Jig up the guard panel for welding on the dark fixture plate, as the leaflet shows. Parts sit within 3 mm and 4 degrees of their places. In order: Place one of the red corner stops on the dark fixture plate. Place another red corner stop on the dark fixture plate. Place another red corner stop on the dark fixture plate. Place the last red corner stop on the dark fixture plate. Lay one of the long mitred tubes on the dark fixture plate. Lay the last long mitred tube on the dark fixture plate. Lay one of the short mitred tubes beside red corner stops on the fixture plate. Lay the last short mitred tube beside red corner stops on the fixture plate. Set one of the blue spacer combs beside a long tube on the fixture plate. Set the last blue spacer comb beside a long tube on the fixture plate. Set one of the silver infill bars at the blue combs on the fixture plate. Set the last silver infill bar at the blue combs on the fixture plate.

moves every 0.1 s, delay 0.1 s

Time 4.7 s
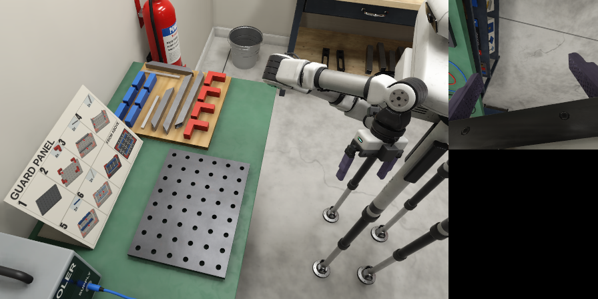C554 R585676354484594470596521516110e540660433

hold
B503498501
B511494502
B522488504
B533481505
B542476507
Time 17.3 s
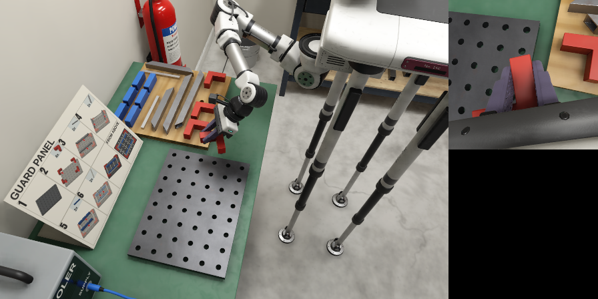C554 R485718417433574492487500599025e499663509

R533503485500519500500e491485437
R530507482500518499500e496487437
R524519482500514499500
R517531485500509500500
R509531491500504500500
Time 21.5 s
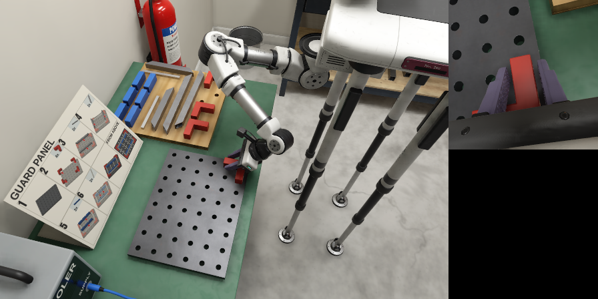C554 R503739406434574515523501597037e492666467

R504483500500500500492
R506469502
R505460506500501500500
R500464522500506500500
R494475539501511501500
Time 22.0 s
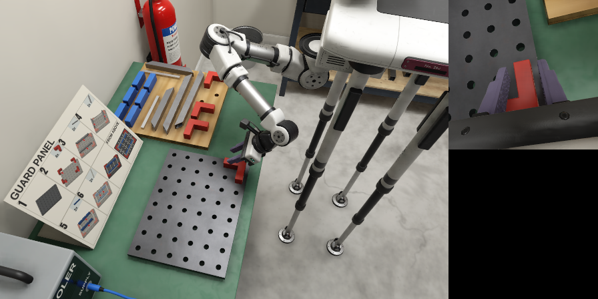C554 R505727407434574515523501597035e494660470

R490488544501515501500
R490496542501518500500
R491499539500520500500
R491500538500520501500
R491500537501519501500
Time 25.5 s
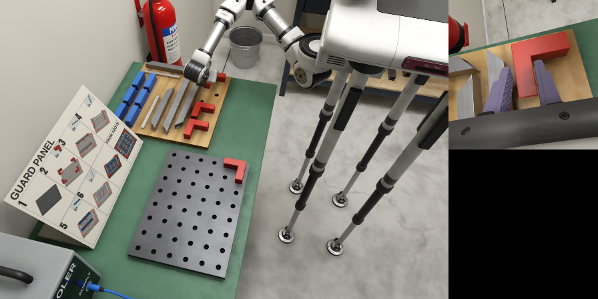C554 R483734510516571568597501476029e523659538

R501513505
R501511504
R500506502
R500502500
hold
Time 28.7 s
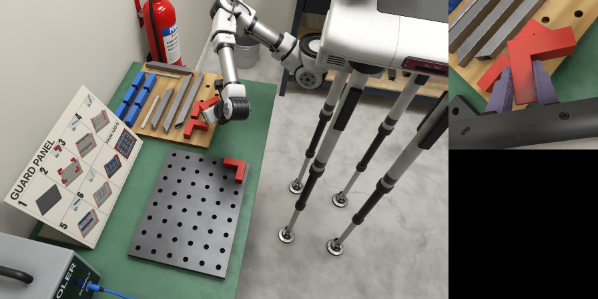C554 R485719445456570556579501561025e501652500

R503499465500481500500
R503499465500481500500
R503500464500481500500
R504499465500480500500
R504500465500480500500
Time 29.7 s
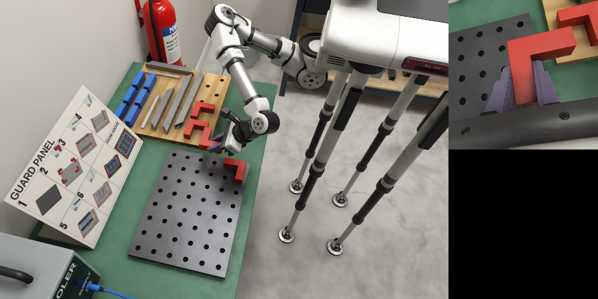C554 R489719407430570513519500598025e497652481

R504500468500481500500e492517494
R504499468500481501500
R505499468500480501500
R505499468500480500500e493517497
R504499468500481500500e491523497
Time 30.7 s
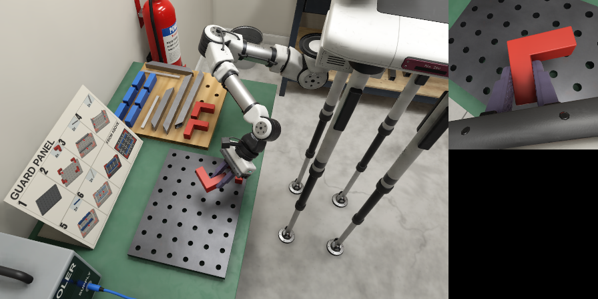C554 R493719373439571464449499586025e491667476

R504499470499480500500
R504500470499480500500
R503500471500481500500
R503500470500481500500
R503499469500480500500
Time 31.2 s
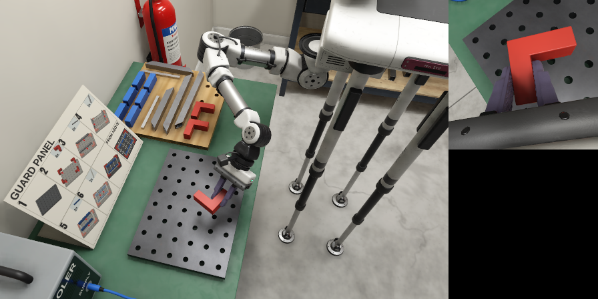C554 R495719357456571445422499562025e490671474

R503500467500480500500
R503500462500481500500e499506483
R502502454500482500500e501507470
R502506450500484500500e502511464
R502519456499488500500e502518467
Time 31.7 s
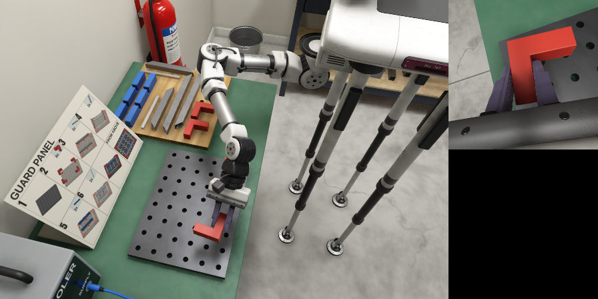C554 R496720335478571434405499531025e489676465

R501531468499493500500
R501531483
R501524494
R500512500
R500504501
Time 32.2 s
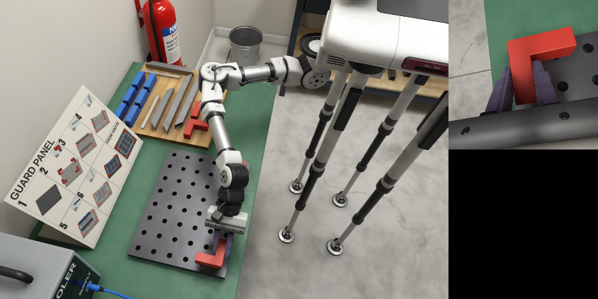C554 R497733324484571431403499522025e490685453

hold
hold
hold
R500500499500500499500
R500501498501500499500
R501503499
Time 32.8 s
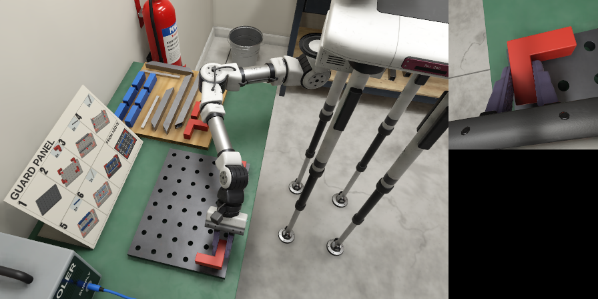C554 R497734323484571432403500523025e490686453

R501504500
R500505500
R500506500
R500505500
R501504500
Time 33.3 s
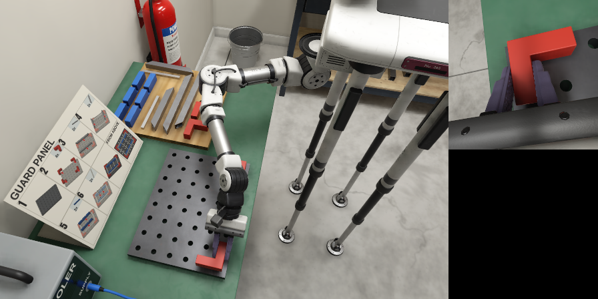C554 R497737323484572432403500523025e490687452

R501504500
R501504500
hold
hold
R500499500500500500500
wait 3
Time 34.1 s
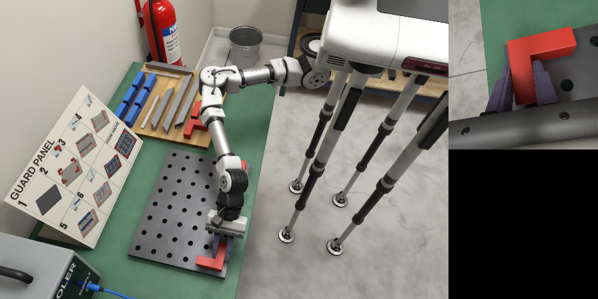C554 R497738323484571432403500523025e490688452

R500500500500500500515
R500500500500500500512
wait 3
R500500500
hold
hold
R501492501
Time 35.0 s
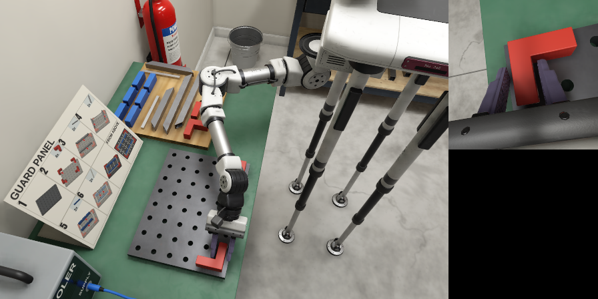C554 R497738323484571432403500523037e490688452

R501482504
R501468509
R500460515500501500500
R497464529500505500500
R494475543500509499500
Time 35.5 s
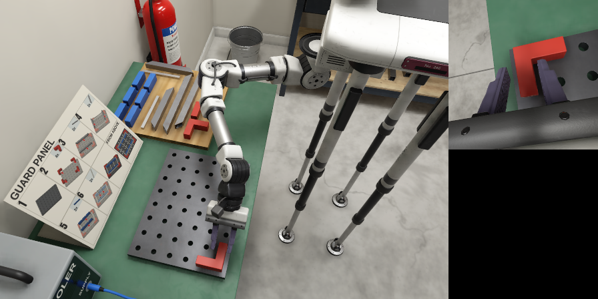C554 R497726327484571432403500523037e490682456

R492487550500514500500
R492496550501517500500
R493500548501519500500e502486531
R493500546500520500500e503487527
R493500544500520500500e504488523
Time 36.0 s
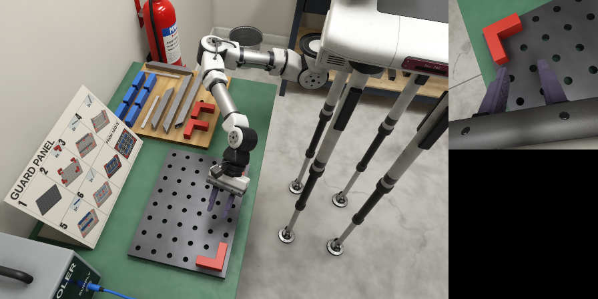C554 R494719352467572439412500547037e489674475

R492500544500520500500
R492501544501520500500
R493501545501520499500
R493500545501520499500
R493500545500520500500
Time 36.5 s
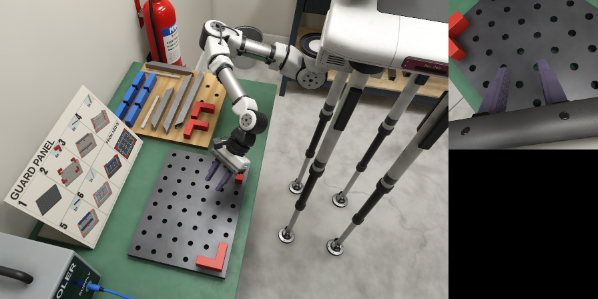C554 R490719375448572454434500575037e491669488

R494500545500520500500
R494501545501520500500
R493501545501521500500
R493501545500521500500e508491518
R494500545500520499500
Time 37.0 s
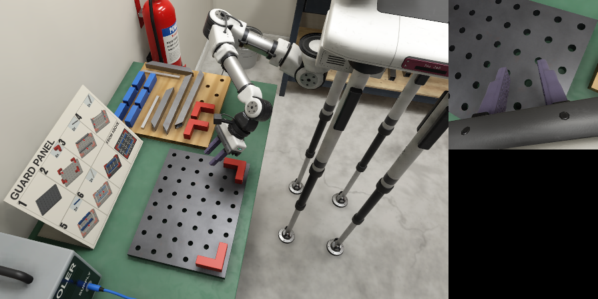C554 R487720400435572476466500594037e495665498

R494500545500520499500
R494500545501520500500
R493501545501520500500
R494501549500519499500
R493502552500518499500
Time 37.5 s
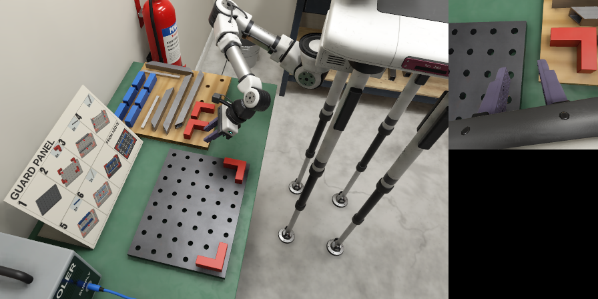C554 R483720424431573501502500600037e500663509

R491508551500514500500
R490516544501509500500
R491520529501505500500
R494519513
R497512503
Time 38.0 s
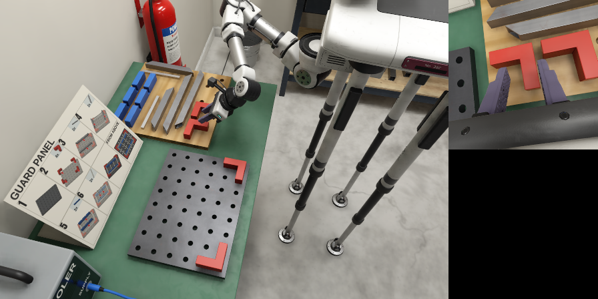C554 R479726447434573516523500597037e509666527

R499504501
hold
hold
R497506500500499500500
R495512501500498500500
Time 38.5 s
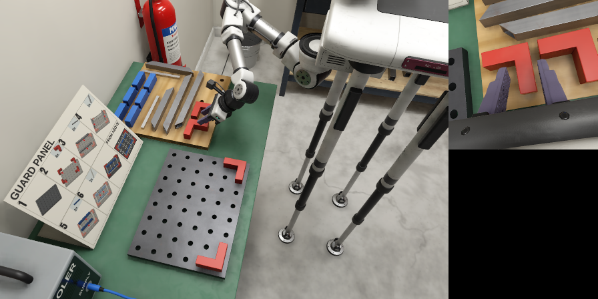C554 R478729448434573516524500597037e509667527

R494517501
R494519501
R494518501
R495514501
R498508501
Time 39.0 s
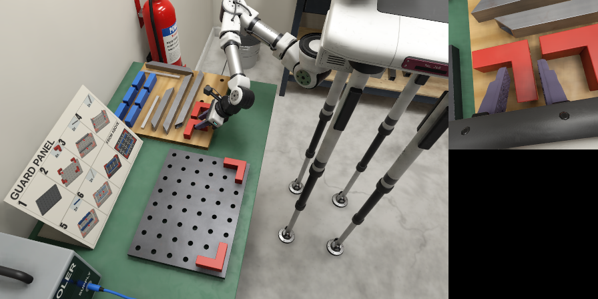C554 R475737449433573515522500597037e508672528

hold
hold
R500500500500500500463
hold
hold
hold
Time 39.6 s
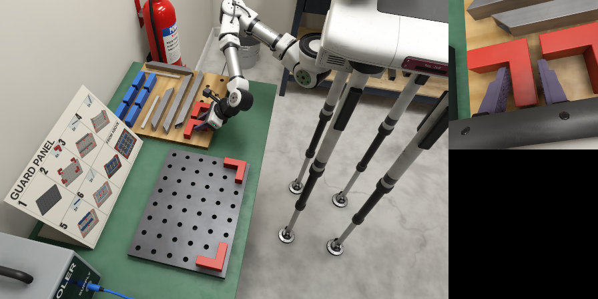C554 R474739449433573515522500598033e507673528

hold
hold
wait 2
R500494500
R500487500
R500479500
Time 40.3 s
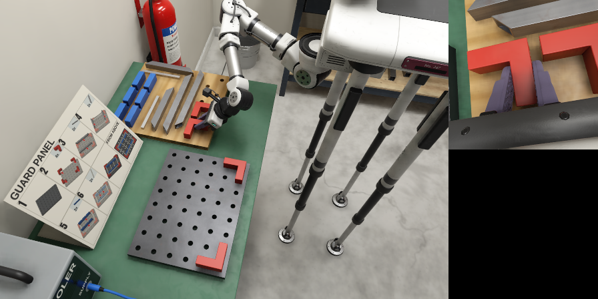C554 R474738449434573515522500598025e507672528

R500472499
R497463491500499500500
R493459481500498500500
R488470466500493501500
R484485454500488501500
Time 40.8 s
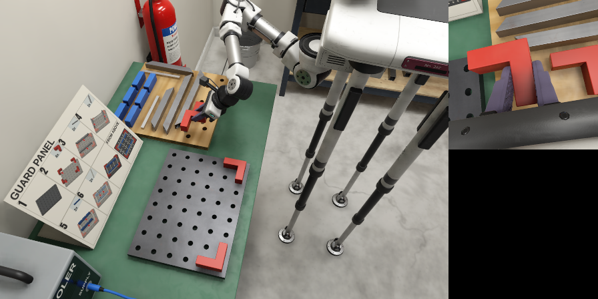C554 R472721444434574513520500598025e509665527

R482495452500484501500
R483498456499482501500
R484499460499481501500
R484499461499481500500e493504489
R484500461500480500500e493505489
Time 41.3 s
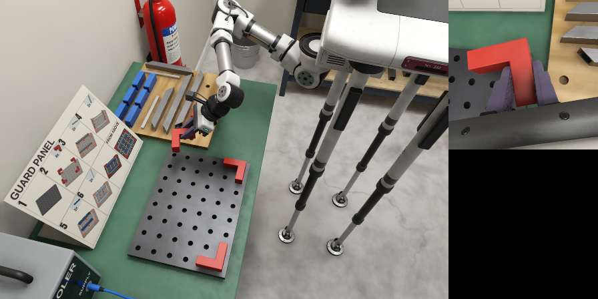C554 R464718420432573492489500599025e501666515

R485500460500480501500
R485500460499480501500
R485499460499481500500
R485500460499481500500
R485500460500480500500
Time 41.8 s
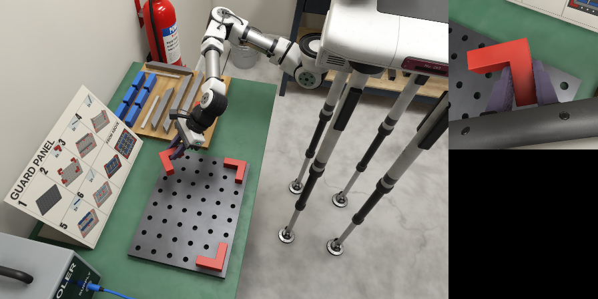C554 R455718398439573469455500589025e497670508

R486500460500480501500
R486500459499481501500
R486500459499481500500
R486500459499480500500
R487500459499480500500
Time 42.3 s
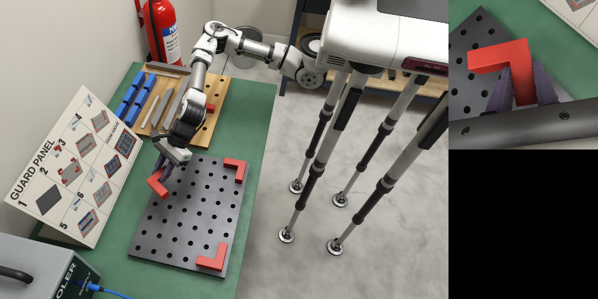C554 R447718376454573450426500568025e491676496

R487500458500480500500
R487500458500481500500
R488501457499481500500
R487503454499482500500
R486507452499483500500
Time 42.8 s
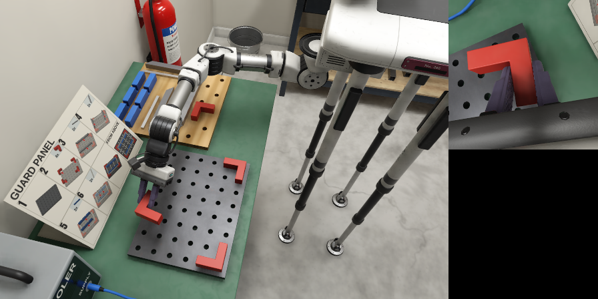C554 R440718353475573437407501538025e487684477

R489520459500488500500
R493531470500493501500
R496531485499497501500
R498524495
R499513500
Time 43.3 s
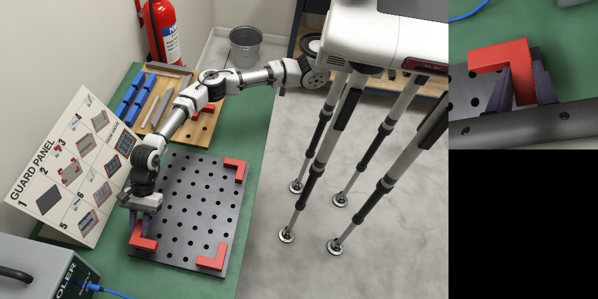C554 R436730337485573433403500523025e489694455

hold
hold
hold
R500500501
R499502501
R499504500501501500500
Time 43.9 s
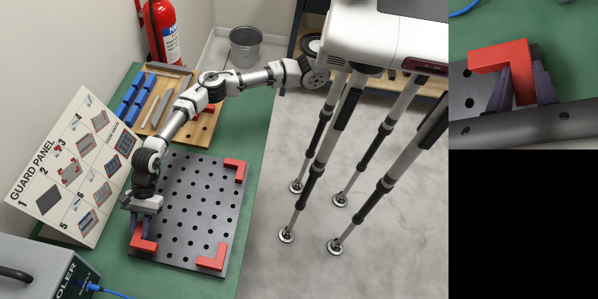C554 R436732337485573433403500523025e489696455

R500505500
R500505500500500500500
R500506501
R500507500
R500506500
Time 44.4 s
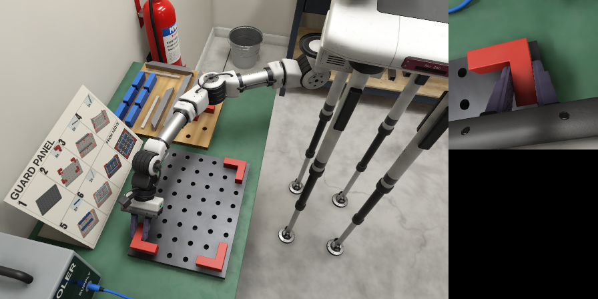C554 R435735337484573434403500523025e489697455

R500504500
R500503500
R500502500
R500502501
hold
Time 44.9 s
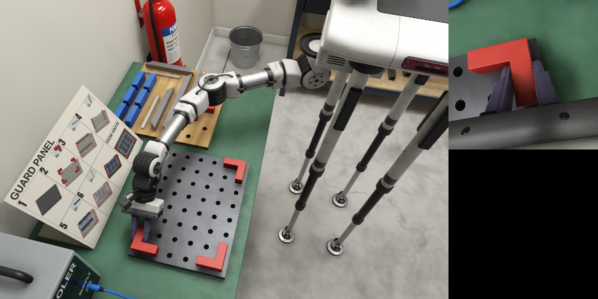C554 R435737337484573434403500523025e489698454

hold
R500499500500500500500
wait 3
R500500500500500500514
R500500500500500500512
hold
hold
